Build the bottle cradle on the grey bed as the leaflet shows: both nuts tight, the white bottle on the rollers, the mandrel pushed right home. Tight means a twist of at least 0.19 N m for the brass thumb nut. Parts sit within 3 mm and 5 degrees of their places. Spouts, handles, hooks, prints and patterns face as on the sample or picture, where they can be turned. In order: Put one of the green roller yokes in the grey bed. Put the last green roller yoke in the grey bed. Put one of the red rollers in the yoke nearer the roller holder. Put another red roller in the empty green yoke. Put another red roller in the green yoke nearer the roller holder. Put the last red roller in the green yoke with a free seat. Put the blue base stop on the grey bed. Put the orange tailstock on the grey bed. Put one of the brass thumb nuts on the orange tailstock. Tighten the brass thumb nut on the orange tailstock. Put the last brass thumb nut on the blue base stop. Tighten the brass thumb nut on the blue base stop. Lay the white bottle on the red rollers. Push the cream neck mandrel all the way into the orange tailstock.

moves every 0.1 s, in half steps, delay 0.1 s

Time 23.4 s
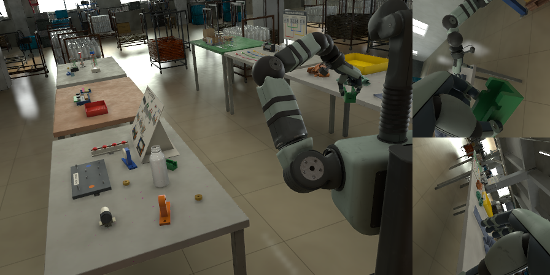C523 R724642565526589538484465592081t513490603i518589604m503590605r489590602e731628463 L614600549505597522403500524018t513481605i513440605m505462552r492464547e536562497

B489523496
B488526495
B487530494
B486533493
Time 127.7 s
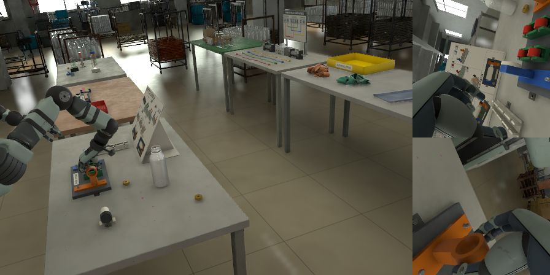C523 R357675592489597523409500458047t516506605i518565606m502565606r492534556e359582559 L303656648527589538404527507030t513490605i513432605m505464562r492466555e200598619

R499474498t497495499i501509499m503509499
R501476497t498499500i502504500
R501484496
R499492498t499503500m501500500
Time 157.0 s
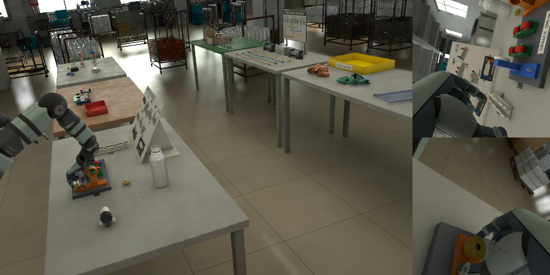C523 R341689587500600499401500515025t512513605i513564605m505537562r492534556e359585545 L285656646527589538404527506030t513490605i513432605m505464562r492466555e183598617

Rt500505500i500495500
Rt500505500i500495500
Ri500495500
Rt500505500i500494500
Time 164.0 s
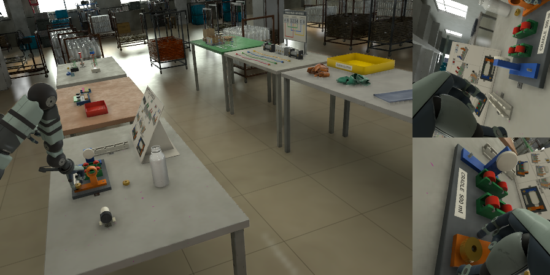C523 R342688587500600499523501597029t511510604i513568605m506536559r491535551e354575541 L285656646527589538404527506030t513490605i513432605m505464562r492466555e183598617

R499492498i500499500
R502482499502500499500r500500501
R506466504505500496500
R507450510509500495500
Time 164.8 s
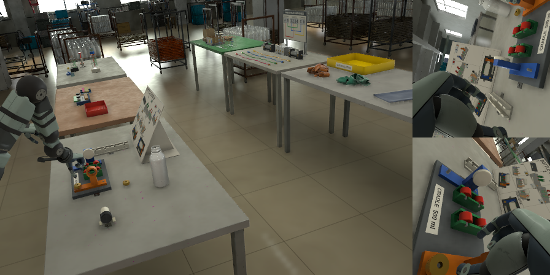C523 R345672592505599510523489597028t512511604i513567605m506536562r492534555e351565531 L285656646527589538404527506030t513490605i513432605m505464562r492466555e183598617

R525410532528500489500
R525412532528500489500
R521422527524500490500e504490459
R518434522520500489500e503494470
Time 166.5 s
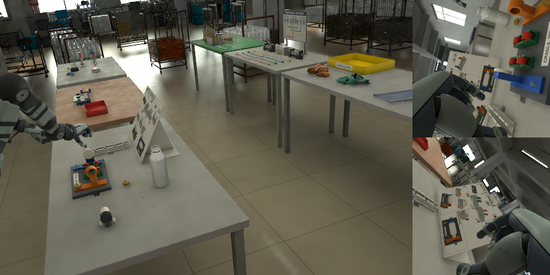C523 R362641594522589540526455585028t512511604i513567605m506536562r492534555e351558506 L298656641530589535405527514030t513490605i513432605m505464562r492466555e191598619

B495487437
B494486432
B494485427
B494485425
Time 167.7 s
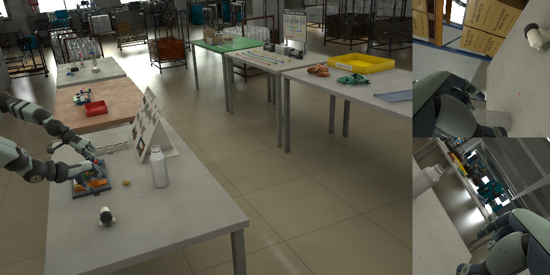C523 R397641502541589522569455556028t512511604i513567605m506536562r492534555e338558436 L369656577545589513429526565030t513490605i513432605m505464562r492466555e269598620

B500498488
hold
hold
hold
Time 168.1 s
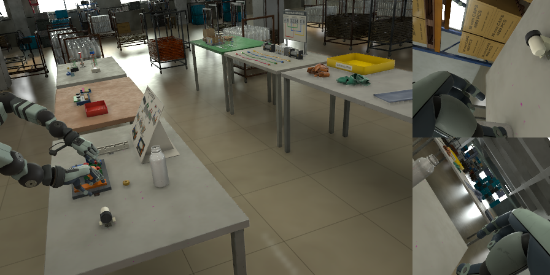C523 R398642497541589520571455554028t512511604i513567605m506536562r492534555e336558431 L372656573545589511431527567030t513490605i513432605m505464562r492466555e276598618

hold
hold
hold
hold
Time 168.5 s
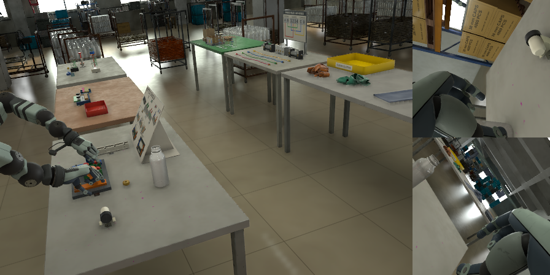C523 R397641498542589520571455554028t512511604i513567605m506536562r492534555e336558431 L372656573545589511431527567030t513490605i513432605m505464562r492466555e275598618

hold
L501504502499494503500t500498500i500502500
L506508506499484504500t500493499i500507499m500500499r500500499
L513516513498472507500t500499500i500501500m500500501r500500501
L518526517495462510500t500499500r500500501
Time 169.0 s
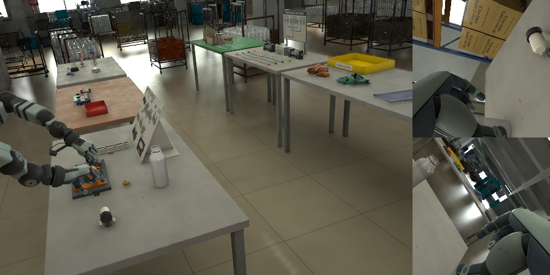C523 R397641498542589520571455554028t512511604i513567605m506536562r492534555e336558431 L373657574543589513427526563027t513488605i513434605m505464562r492466555e277597618

L521532520492452513500t500502500
L523536524490446516500i500499500
L525536526490444514500r500500499
L526536527489444512500
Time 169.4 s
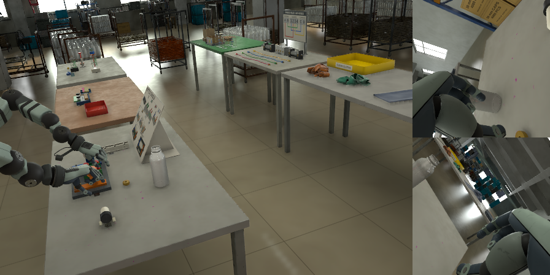C523 R397641498542589520571455554028t512511604i513567605m506536562r492534555e336558431 L377664580528594520408520533027t513488604i513433605m505464563r492466556e287594613

L526536527487444511500e567508466
L524536528486444509500
L524538530484444509500
L524538530483444507500
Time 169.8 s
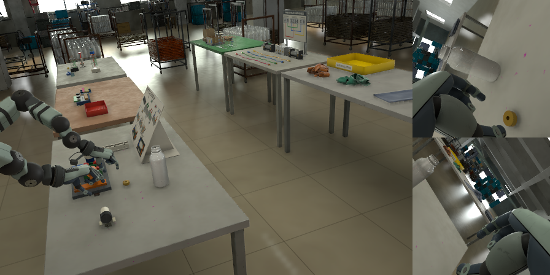C523 R397641497542589520571455554028t512511604i513567605m506536562r492534555e336558431 L382673586510598520401513489027t513488604i513433605m505464563r492466555e301594606

L522538531482442504500
L522536531484444501500
L519532527485450501500
L516528522485456501500
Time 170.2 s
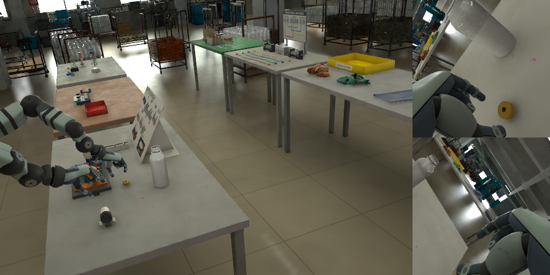C523 R397641497542589520571455554028t512511604i513567605m506536562r492534555e336558431 L388681593500600509415505448027t513488604i513433605m505464563r492466555e312599598

L512520517489468499500
L506512511496480499500
L500506506497490499500
hold
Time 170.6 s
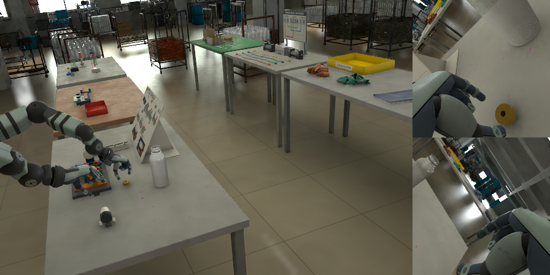C523 R397641497542589520571455554028t512511604i513567605m506536562r492534555e336558431 L391686597499600501431500427027t513488604i513433605m505464563r492466555e318604594

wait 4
L498498501
hold
hold
hold
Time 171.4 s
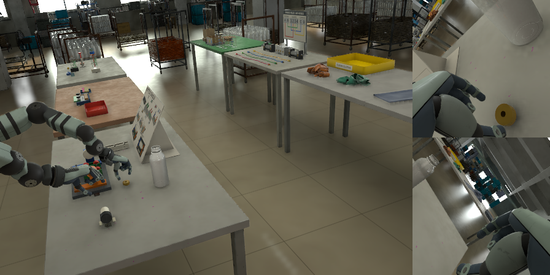C523 R397641497542589520571455554028t512511604i513567605m506536562r492534555e336558431 L391687597499600500432500427027t513488604i513433605m505464563r492466555e318605594

L499506498
L501516496
L501528496
L501532497
L499528498
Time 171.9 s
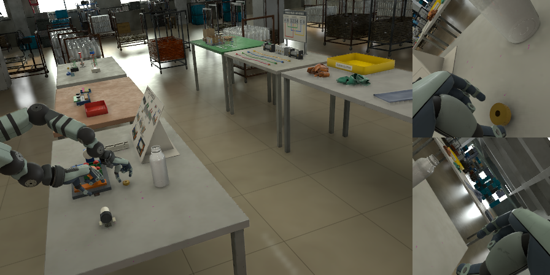C523 R397641497542589520571455554028t512511604i513567605m506536562r492534555e336558431 L391690596499600500432500427027t513488604i513433605m505464563r492466555e319607593

L497516499
L497508499
hold
hold
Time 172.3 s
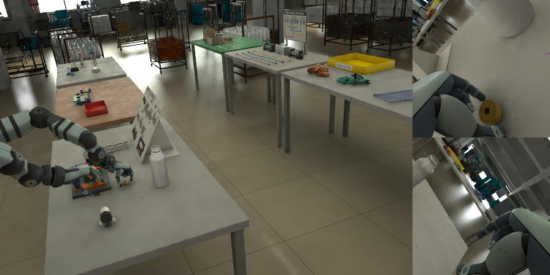C523 R397641497542589520571455554028t512511604i513567605m506536562r492534555e336558431 L391695596499600500432500427027t513488604i513433605m505464563r492466555e320610593

hold
Lt500496500i500503500
Lt500493500i500507500
Lt500490500i500510500
Lt500489500i500511500
Lt500490500i501511500
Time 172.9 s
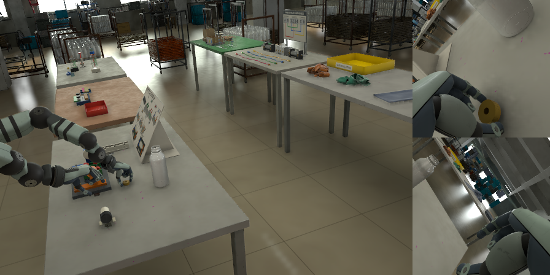C523 R397641497542589520571455554028t512511604i513567605m506536562r492534555e336558431 L391695596499600500432500427019t513483604i513439605m505464563r492466555e320610593

Lt500499500i500502500
Lt500494498i501507498m500500498r500500499
Lt501489496i502512495m500500497r500500497
Lt501486496i502513496
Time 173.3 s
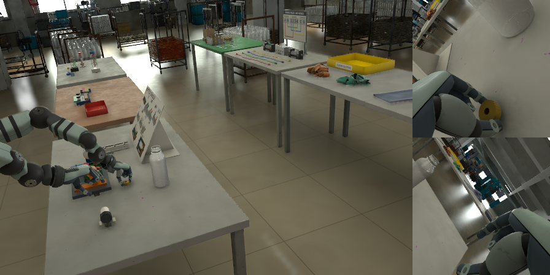C523 R397641497542589520571455554028t512511604i513567605m506536562r492534555e336558431 L391695596499600500432500427015t512480605i513442606m506464562r492466555e320610593

Lt502484496i502515496m500500497
Li502514496m500500497r500500498
Lr500500498
Lm500500497r500500498
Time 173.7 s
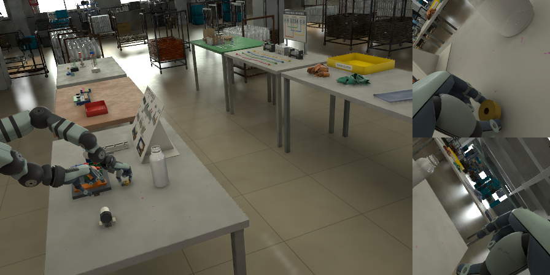C523 R397641497542589520571455554028t512511604i513567605m506536562r492534555e336558431 L391695596499600500432500427014t513479604i513443605m506464559r492466552e320610593

L496492501e501504502
L496484501m500500497r500500498e494500506
L492470502
L485454507
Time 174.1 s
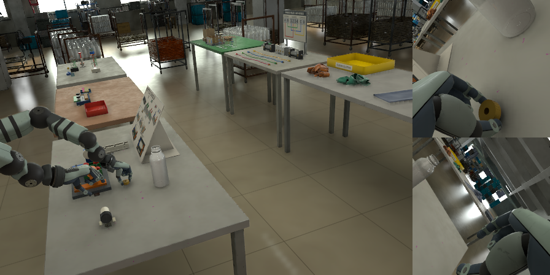C523 R397641497541589520571455554028t512511604i513567605m506536562r492534555e336558431 L391694596499600500432500427014t513479604i513443605m506464555r492466550e319609594

L478434511m500499498r500499499
L469418516
L464408520
L461406523
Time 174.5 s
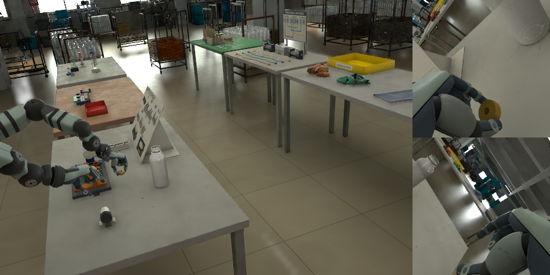C523 R397641497542589520571455554028t512511604i513567605m506536562r492534555e336558431 L387680599500600501432500427014t513479604i513443605m506463553r492466548e313601598

L458412526r500499499
L452424528
L442442534501498502500
L432462543e434476530
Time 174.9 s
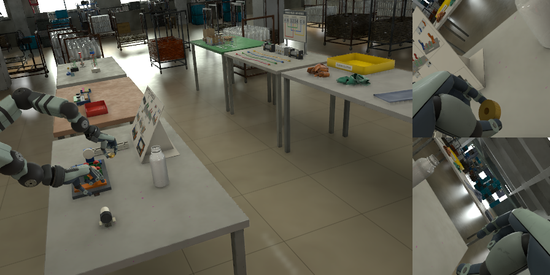C523 R397641497542589520571455554028t512511604i513567605m506536562r492534555e336558431 L378661605500600500432500427014t513479604i513443605m506463553r492465547e302590603

L422478551500498500500e423486535
L416490552e417494535
L412496554500498500500e413506537
L410498554
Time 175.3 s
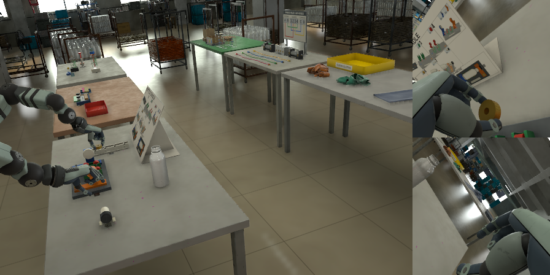C523 R397641498542589520571455554028t512511604i513567605m506536562r492534555e336558431 L361656615499600500433500426014t513479604i513443605m506463553r492464547e284587611

L411498556503498501500e409526530
L411498556503496501500e408530521
L414498551
L414502551500498500500
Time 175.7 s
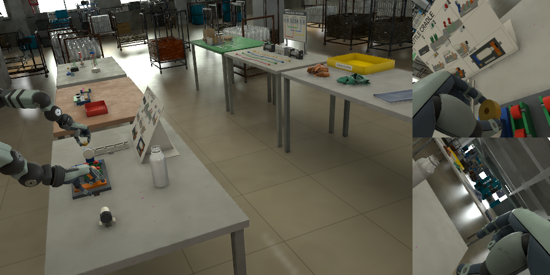C523 R397641498542589520571455554028t512511604i513567605m506536562r492534555e336558431 L342656628499600501435500424014t513479604i513443605m506463553r492464547e263592618

L422514546
L438530537
L458550526501498502500
L475572514
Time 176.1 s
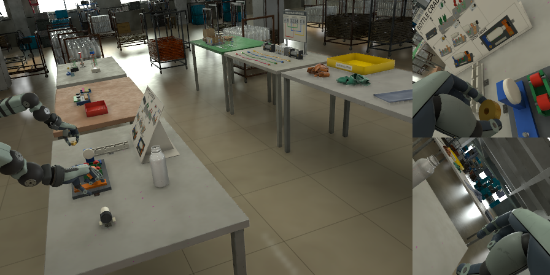C523 R397641498542589520571455554028t512511604i513567605m506536562r492534555e336558431 L325659638500600501435500424014t513479604i513443605m506463553r492464547e246610621

L487582504
L494576500
L496562499
L497542499
